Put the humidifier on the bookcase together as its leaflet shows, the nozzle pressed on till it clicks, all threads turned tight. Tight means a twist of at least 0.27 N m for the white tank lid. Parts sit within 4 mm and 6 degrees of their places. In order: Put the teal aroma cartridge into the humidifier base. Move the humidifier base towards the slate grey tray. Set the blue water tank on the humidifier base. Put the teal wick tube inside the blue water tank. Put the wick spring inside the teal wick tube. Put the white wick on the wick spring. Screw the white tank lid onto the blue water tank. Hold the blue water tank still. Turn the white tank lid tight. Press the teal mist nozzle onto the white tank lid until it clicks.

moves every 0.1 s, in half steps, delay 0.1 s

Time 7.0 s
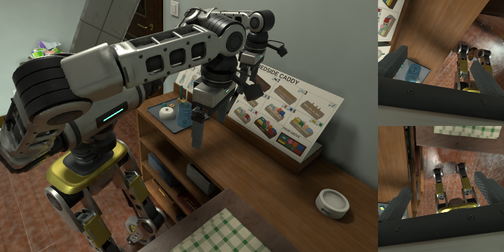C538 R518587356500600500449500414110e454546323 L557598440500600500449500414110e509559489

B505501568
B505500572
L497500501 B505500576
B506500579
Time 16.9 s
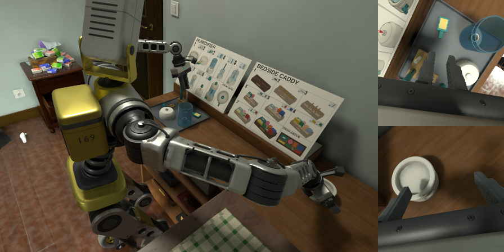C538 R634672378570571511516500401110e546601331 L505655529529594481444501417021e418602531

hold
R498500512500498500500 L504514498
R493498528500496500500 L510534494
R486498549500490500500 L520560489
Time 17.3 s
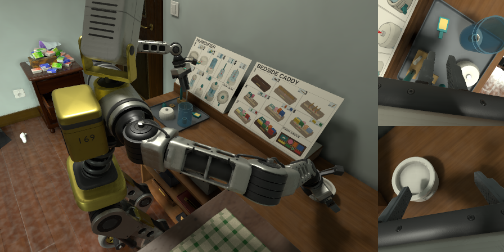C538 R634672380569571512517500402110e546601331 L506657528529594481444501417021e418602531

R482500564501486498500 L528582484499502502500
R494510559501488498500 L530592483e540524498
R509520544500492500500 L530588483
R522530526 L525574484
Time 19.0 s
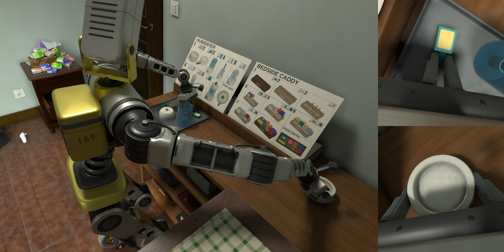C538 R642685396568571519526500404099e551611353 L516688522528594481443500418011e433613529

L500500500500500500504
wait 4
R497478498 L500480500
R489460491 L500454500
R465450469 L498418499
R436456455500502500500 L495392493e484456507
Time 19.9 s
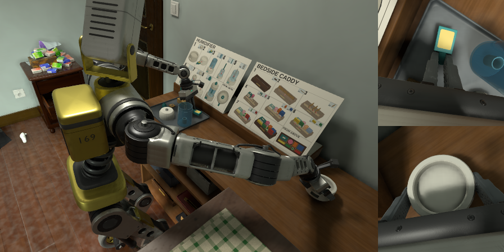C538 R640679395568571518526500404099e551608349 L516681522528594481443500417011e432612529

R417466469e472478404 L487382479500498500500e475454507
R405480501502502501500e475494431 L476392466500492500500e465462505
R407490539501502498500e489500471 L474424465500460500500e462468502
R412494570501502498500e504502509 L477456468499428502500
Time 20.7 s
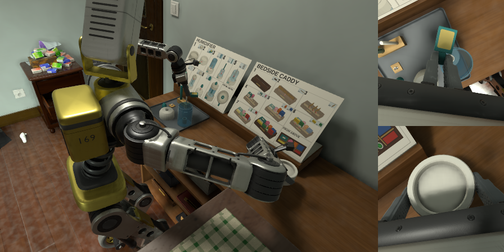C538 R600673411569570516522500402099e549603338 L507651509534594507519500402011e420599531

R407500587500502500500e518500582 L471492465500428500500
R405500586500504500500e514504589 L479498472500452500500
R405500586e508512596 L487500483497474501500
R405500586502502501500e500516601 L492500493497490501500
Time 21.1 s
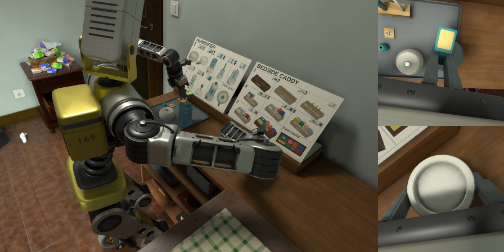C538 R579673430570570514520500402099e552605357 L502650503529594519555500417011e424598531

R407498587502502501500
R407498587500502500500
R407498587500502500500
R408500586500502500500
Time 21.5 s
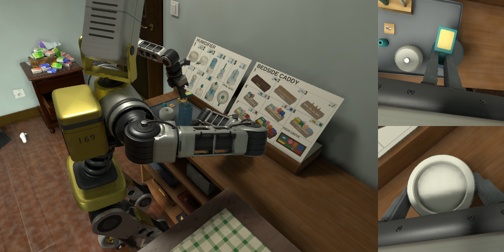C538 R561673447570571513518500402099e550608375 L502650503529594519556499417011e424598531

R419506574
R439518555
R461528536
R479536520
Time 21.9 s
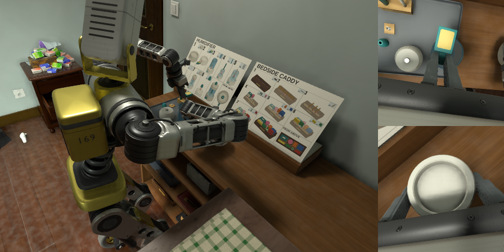C538 R545676461570571512517500401099e542613395 L502650503529594519556499417011e424598531

R490536510
R496534502
R497524501
hold
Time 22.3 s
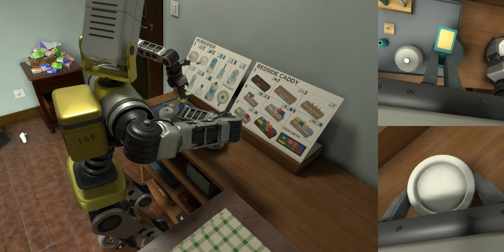C538 R543684463570571512517500401099e538618399 L502650503529594519556499417011e424598531

hold
R498498499500502500510
R501500498
R500500500
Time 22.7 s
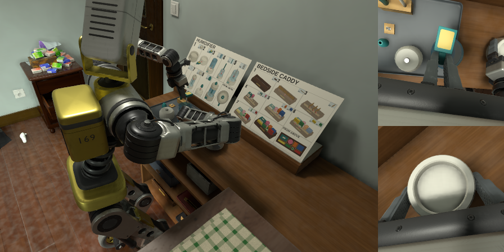C538 R543684463570571512516500401109e538618399 L502650503529594519556499417011e424598531

hold
hold
R500484500
R500458500
R502442497
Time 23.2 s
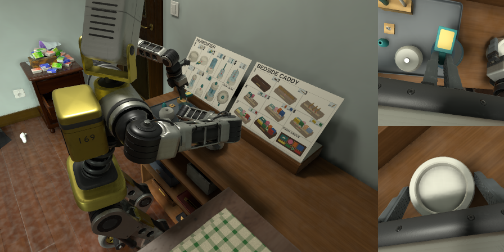C538 R543682463570571512516500401109e538618399 L502650503529594519556499417011e424598531

R507440492
R515448486509506505500
R524462474524518511500
R529474468543534522500
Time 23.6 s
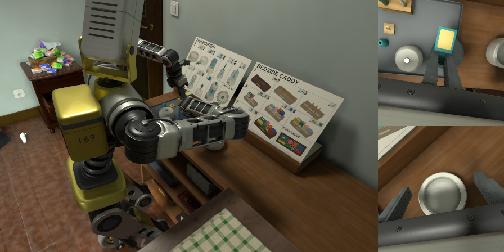C538 R546669460568572513510509401109e544610392 L502650503529594519556499417011e424598531

R528478470559550533500e530526414
R526482471566562542500
R526484471565566544500
R525484473561568546500
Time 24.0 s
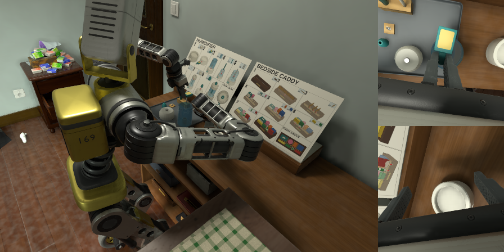C538 R551665454555581522467545417109e548615378 L502650503529594519556499417011e424598531

R522486473557568550500
R521486475551570552500
R521488475546572556500
R518490476543574559500
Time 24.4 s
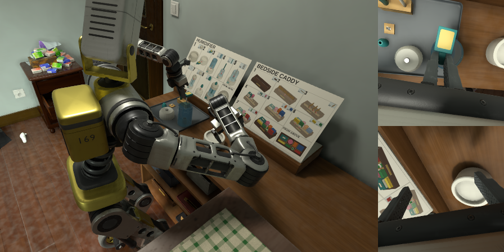C538 R557661448534587535412543478109e548623358 L502650503529594519556499417011e424598531

R518490476537574560500
R517492478532574562500
R516492479526574563500
R515494478523574566500 L502504488
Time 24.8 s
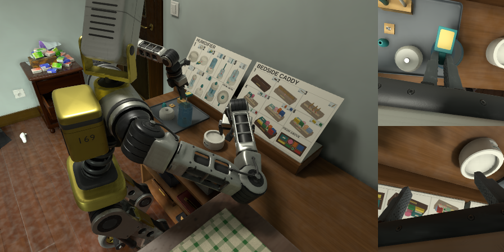C538 R560660443516589542405503531109e546627351 L502650503529594519556499417011e424598531

R514494480516574569500 L506508469
R514494480511574570500 L512518438502498501500
R513494482506572570500 L518526407
R513496482501572572500 L523532387e612506476
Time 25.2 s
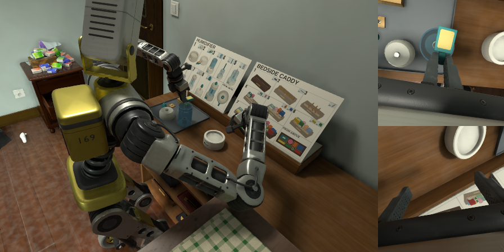C538 R563658438493586550456452576109e544631345 L504654490528594520557500418011e437599529

R511496481496570576500 L522534379
R510494483492568576500 L520534383498500499500
R509494484485566574500 L521538390
R508496486480564576500 L517546413
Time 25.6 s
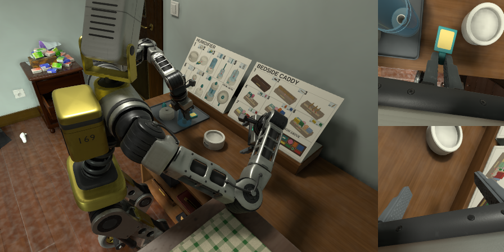C538 R566657435475580554521450584109e543632345 L508661468528594520557500418011e457601522

R508496486476562578500 L509556443e552530461
R507496488475552569500 L505554471
R508496486478538552500 L502544488
R506498490487522532500 L499528497
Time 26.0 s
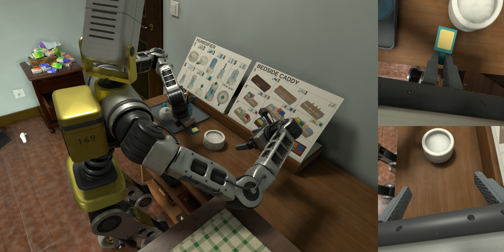C538 R568656431455570556575495566109e544632348 L510673456528594519557500418011e470610512

L500512500
R500500500499502502500
hold
hold
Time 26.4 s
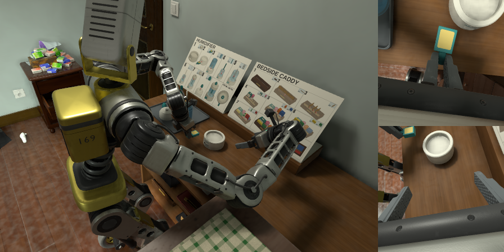C538 R568656431454569556578500563109e544632348 L510675456528594519557500418011e470611512

Re504484493
Re508470486
Re512464484
Re511466485
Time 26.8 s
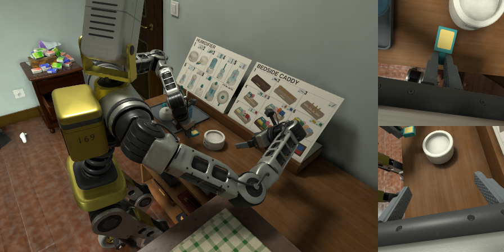C538 R568656431454569556577500563109e545629347 L510674456528594519557500418011e470610512

Re511462488
Re510460490
Re509462492
Re508462493
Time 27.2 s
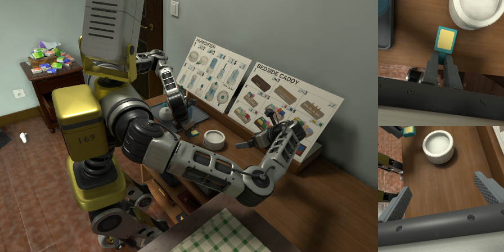C538 R568656431454569556577500563109e547620344 L510674456528594519557500418011e470610512

Re507462495
Re507464499
Re506466501
Re504466500
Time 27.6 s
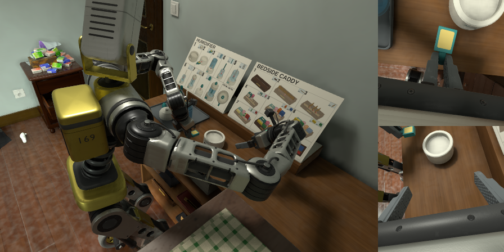C538 R568656431454569556577500563109e549612343 L510674456528594519557500418011e470610512

Re503468499
hold
hold
hold
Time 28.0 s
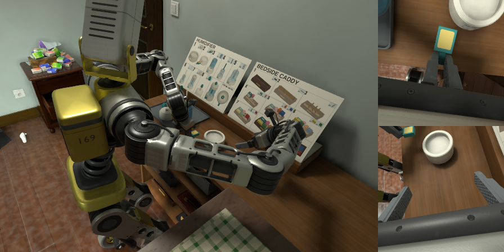C538 R568656431454569556577500563109e550606343 L510674456528594519557500418011e470611512

L509512489
L518528476500498500500
L528542463500496500500
L535548455500496500500
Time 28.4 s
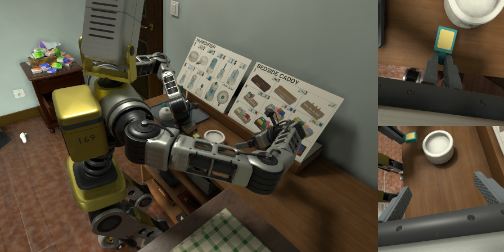C538 R568656431454569556577500563109e550606343 L513679453528594520558500418011e472613510

L532538468
L524522486501498498500
L518510501
L518504508
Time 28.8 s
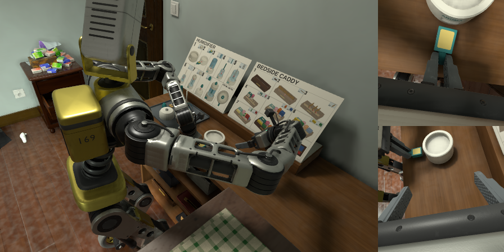C538 R568656431454569556577500563109e550606343 L519686447528594521560500420011e478619502

L520500514
L521500516
L524500518e500488504
L526498519
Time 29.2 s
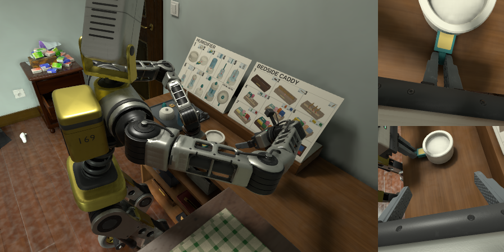C538 R568656431454569556577500563109e550606343 L525686451528594521560500420011e478618502

L524498518
L521500516
L513500510
hold
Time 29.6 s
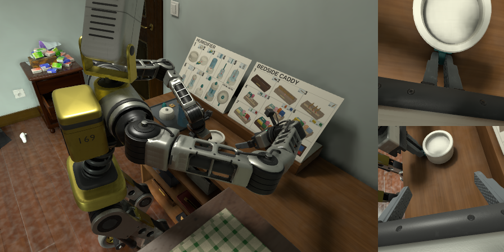C538 R568656431454569556577500563109e550606343 L529686454528594521560500420011e478617503

hold
L500500500500500500511
hold
hold
hold
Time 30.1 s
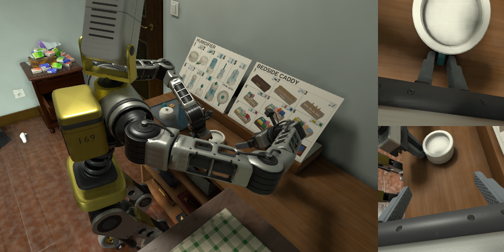C538 R568656431454569556577500563109e550606343 L529686454528594521560500420022e478617503

L498496499
L498478499
L498454503
L493422517
L485398531499500502500e477442537
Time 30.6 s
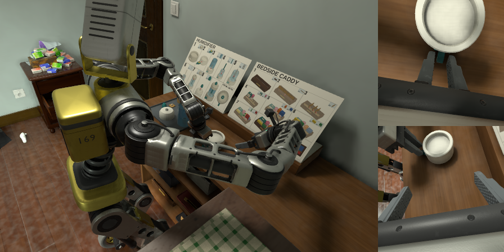C538 R568656431454569556577500563109e550606343 L529681454528594521560500420022e478614504

L473400556495500509500e457436552
L460418579489498515500
L450442596485498519500
L444460606483498522540
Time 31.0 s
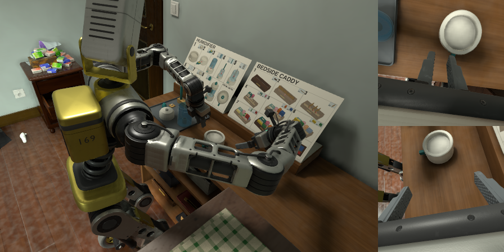C538 R568656431454569556577500563109e550607343 L522658468521596515560499420022e463601519

L444470611482498524540
L446476607484498523540e409488538
L452486592487498518537e425490527
L463500573491498511500
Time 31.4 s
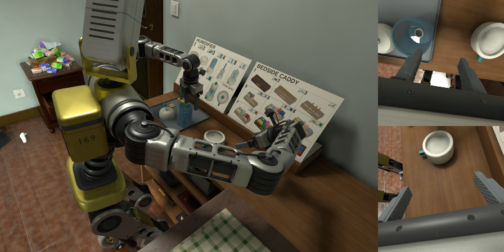C538 R568656431454569556577500563109e550606343 L511653490506600504561499421064e447600526

L479518545496500507500
L491528520
L497522505
hold
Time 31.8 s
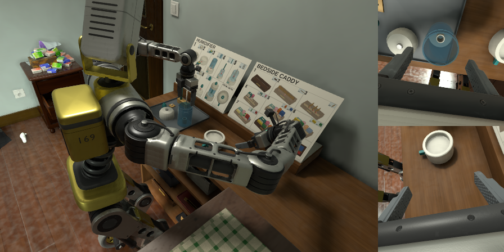C538 R568656431454569556577500563109e550606343 L505655500500600499561499421092e439601529

hold
hold
L501514498
L501530498
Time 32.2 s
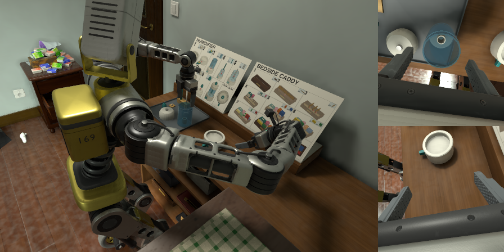C538 R568656431454569556577500563109e550606343 L505657501501600500562500421092e438601529

L501544498
L503552499500498500500
L500546500
L500530500
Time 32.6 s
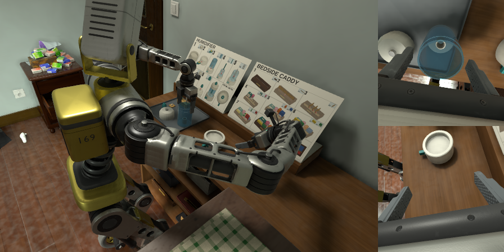C538 R568656431454569556577500563109e550606343 L505667500500600500562500422092e439605529

L500514500
hold
hold
L500500500500500500478
hold
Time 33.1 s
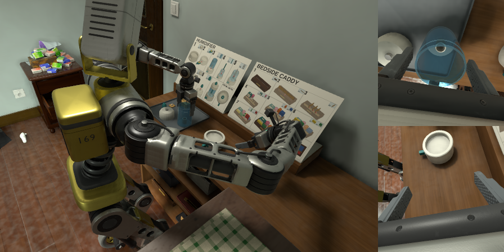C538 R568656431454569556577500563109e550606343 L505669500500600500562500422092e439607528

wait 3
L500500500500500500493
hold
hold
L501482498
L505464496
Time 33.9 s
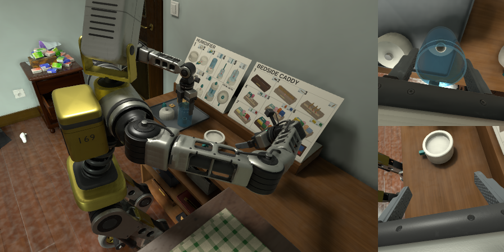C538 R568656431454569556577500563109e550606343 L505669500500600500562500422075e439606528

L517444482e524474495
L534432464e545468489
L558446443e573474477
L574466427
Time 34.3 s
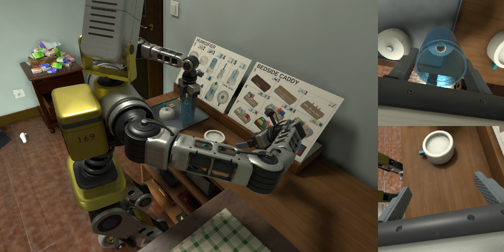C538 R568656431454569556577500563109e550606343 L509658496500600500562500422075e444602527

L579476421
L579480418
L579482418
L577484422
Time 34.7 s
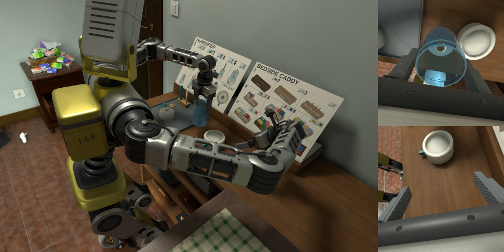C538 R568656431454569556577500563109e550606343 L526652479500600500562500422075e465600517

L563494437e561490440
L547508453
L526520474
L510526490
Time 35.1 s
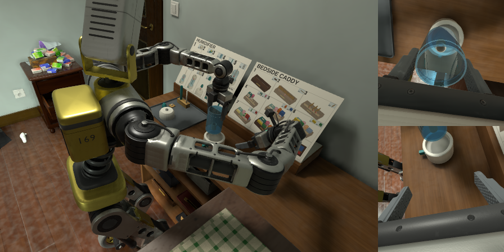C538 R568656431454569556577500563109e550606343 L541652464500600500562500422075e480599503

L503518499
hold
hold
hold
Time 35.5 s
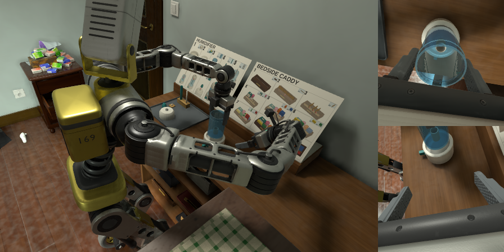C538 R568656431454569556577500563109e550606343 L542655463500600500562500422075e481601502

L497508501
L498518499
L500522500
L500520500
L500518500
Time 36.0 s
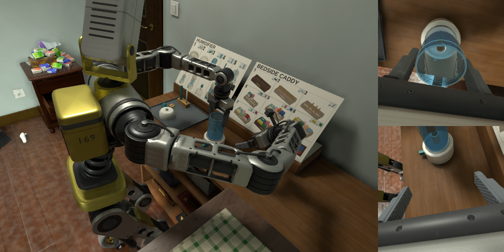C538 R568656431454569556577500563109e550606343 L541658463500600500562500422075e480602503

L500516500
L500510500
hold
hold
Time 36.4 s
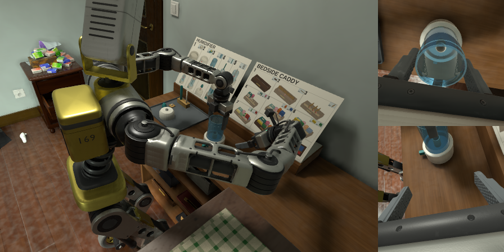C538 R568656431454569556577500563109e550606343 L541661463500600500562500422075e480604502

L500500500500500500517
hold
hold
hold
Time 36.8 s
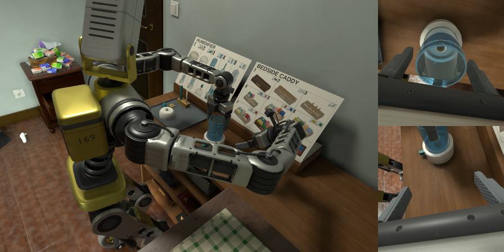C538 R568656431454569556577500563109e550606343 L541661463500600500562500422092e480604502

L500490500
L500472500
L495444509
L488414521
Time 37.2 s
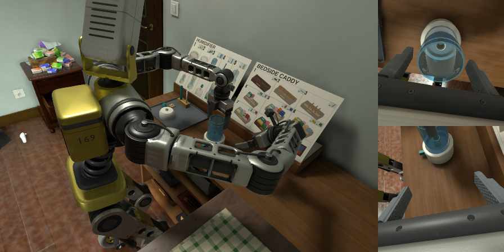C538 R568656431454569556577500563109e550606343 L541657464500600500562500422092e480603503

L479412545e472452530
L465436574
L454468593
L450500605
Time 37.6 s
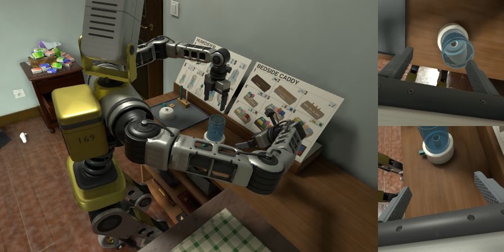C538 R568656431454569556577500563109e550606343 L535641476501600500562499422092e474594509

L448516608500500500460
L448522608500500500460e425510547
L449524607502500501460e425508540
L449524607502500501478e428508533
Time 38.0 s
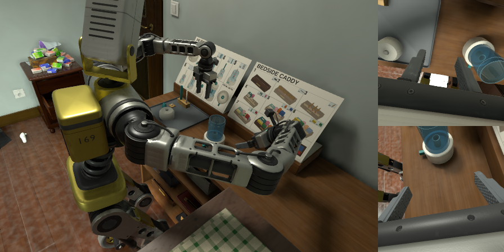C538 R568656431454569556577500563109e550607343 L524644500501600500562499422039e457596522

L448524608
L448526608
L451524608
L451524608
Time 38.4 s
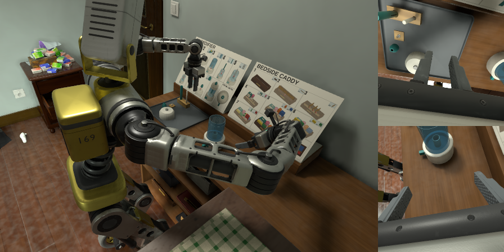C538 R568656431454569556577500563109e550606343 L512650524501600500562500422030e442599528

L451522603
L452522597
L462516580e476498505
L475512552
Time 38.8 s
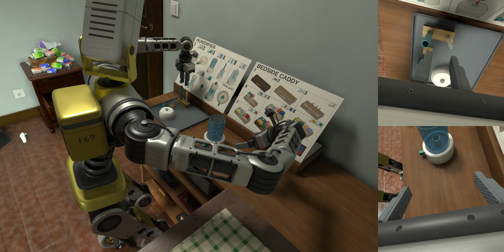C538 R568656431454569556577500563109e550606343 L502655546501600500562500422030e432602530

L487506527
L497502510
hold
hold
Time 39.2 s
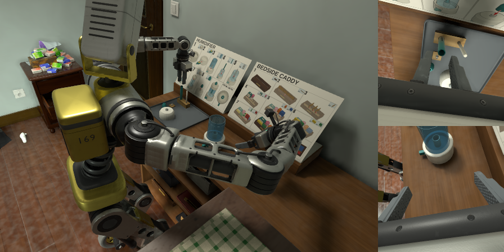C538 R568656431454569556577500563109e550606343 L499656551501600500562500422030e430601530

L500500500
L500512500
L501534498500502500500
L501550498
L502550501
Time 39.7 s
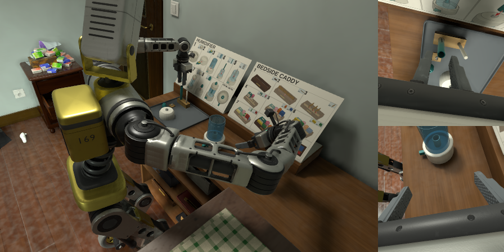C538 R568656431454569556577500563109e550606343 L499661551500600500561500421030e430604530

L500536500
L501516498
L501504498
L500500500
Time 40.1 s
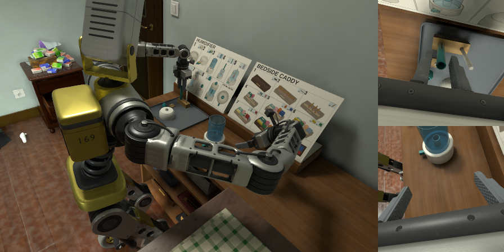C538 R568656431454569556577500563109e550606343 L499667551500600500561500421030e430605530

L500500500500500500480
hold
hold
hold
